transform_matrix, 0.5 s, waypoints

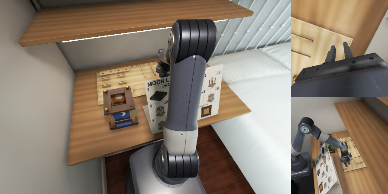R 538 -160 70, 14 -20 -97, -82 -57 0, 27. Base. Camera 12 132 655, 58 -17 -80, -28 -96 0
matrix: 0.558 -0.819 0.136 0.538 -0.795 -0.574 -0.197 -0.160 0.240 0.002 -0.971 0.070; gripper: 0.027
base: 0.000 0.000 0.000

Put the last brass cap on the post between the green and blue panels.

matrix: 0.047 -0.999 0.014 0.541 -0.925 -0.049 -0.377 -0.157 0.377 0.005 -0.926 0.067
